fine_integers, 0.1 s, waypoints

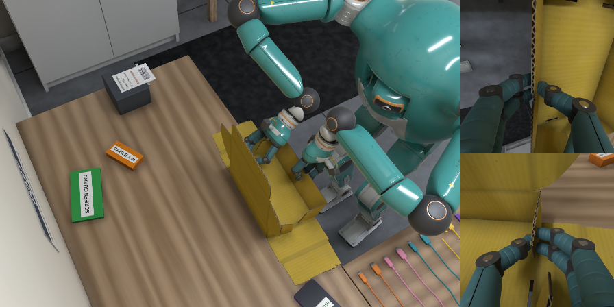R 549 -102 38, 81 -2 -58, -4 -100 -2, 0, tips 0 -10 145, 12 5 144, -12 3 146. L 465 30 41, 31 -7 -95, 93 -19 32, 0, tips 0 6 144, 12 -8 146, -12 -7 146. Base. Camera 1042 440 1199, -33 -43 -84, -81 59 2
54931,-10163,3802,27896,-658,14398,0,0,-989,14507,1152,475,14392,-1152,325,14554,46515,3026,4063,22272,18124,2902,0,0,609,14404,1152,-773,14635,-1151,-747,14605,0,0,0

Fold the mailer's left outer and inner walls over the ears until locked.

54958,-10379,3274,27923,-607,14149,0,0,1688,12888,1152,-1509,13403,-1152,-1395,13549,46502,2796,4167,22357,18270,2739,0,0,-1800,12845,1151,1441,13448,-1152,1328,13510,-60,-12,-1
